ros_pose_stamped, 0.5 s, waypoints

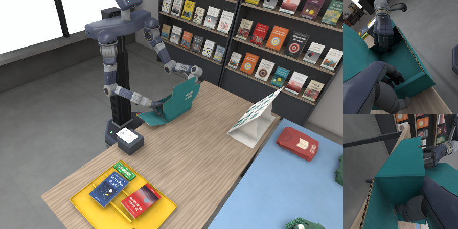R 526 -135 19, 67 4 -74, 7 99 12, 0, tips 16 42 122, 21 54 126, 3 53 126, -13 54 120, -28 53 109. L 526 85 45, 0 2 -100, 6 100 2, 35, tips 15 -23 124, 21 -71 125, 4 -74 125, -12 -71 122, -28 -72 109. Base. Camera 1273 -1070 1088, -44 61 -66, 77 63 7
right_pose: {position: {x: 0.5261, y: -0.1353, z: 0.0192}, orientation: {x: 0.054, y: 0.931, z: 0.044, w: 0.357}}
right_gripper: {position: 0.0000}
right_thumb: {thumb_x: 0.0165, thumb_y: 0.0420, thumb_z: 0.1224}
right_index: {index_x: 0.0208, index_y: 0.0538, index_z: 0.1255}
right_middle: {middle_x: 0.0033, middle_y: 0.0526, middle_z: 0.1256}
right_ring: {ring_x: -0.0125, ring_y: 0.0538, ring_z: 0.1198}
right_little: {little_x: -0.0280, little_y: 0.0534, little_z: 0.1091}
left_pose: {position: {x: 0.5256, y: 0.0853, z: 0.0454}, orientation: {x: 0.030, y: 0.999, z: 0.010, w: 0.000}}
left_gripper: {position: 0.0345}
left_thumb: {thumb_x: 0.0147, thumb_y: -0.0232, thumb_z: 0.1242}
left_index: {index_x: 0.0209, index_y: -0.0714, index_z: 0.1254}
left_middle: {middle_x: 0.0043, middle_y: -0.0740, middle_z: 0.1251}
left_ring: {ring_x: -0.0124, ring_y: -0.0710, ring_z: 0.1220}
left_little: {little_x: -0.0276, little_y: -0.0724, little_z: 0.1092}
base: {forward: 0.0000, left: 0.0000, turn_left: 0.000}

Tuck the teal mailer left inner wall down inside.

right_pose: {position: {x: 0.5248, y: -0.1336, z: 0.0064}, orientation: {x: 0.049, y: 0.929, z: 0.043, w: 0.364}}
right_thumb: {thumb_x: 0.0196, thumb_y: 0.0708, thumb_z: 0.1070}
right_index: {index_x: 0.0192, index_y: 0.0335, index_z: 0.1161}
right_middle: {middle_x: 0.0043, middle_y: 0.0435, middle_z: 0.1203}
right_ring: {ring_x: -0.0123, ring_y: 0.0538, ring_z: 0.1202}
right_little: {little_x: -0.0272, little_y: 0.0527, little_z: 0.1088}
left_pose: {position: {x: 0.5278, y: 0.0906, z: 0.0378}, orientation: {x: 0.031, y: 0.999, z: -0.024, w: 0.001}}
left_gripper: {position: 0.0287}
left_thumb: {thumb_x: 0.0148, thumb_y: -0.0293, thumb_z: 0.1243}
left_index: {index_x: 0.0209, index_y: -0.0733, index_z: 0.1247}
left_middle: {middle_x: 0.0044, middle_y: -0.0738, middle_z: 0.1250}
left_ring: {ring_x: -0.0124, ring_y: -0.0719, ring_z: 0.1220}
left_little: {little_x: -0.0277, little_y: -0.0668, little_z: 0.1093}
base: {forward: 0.0001, left: 0.0001, turn_left: 0.000}
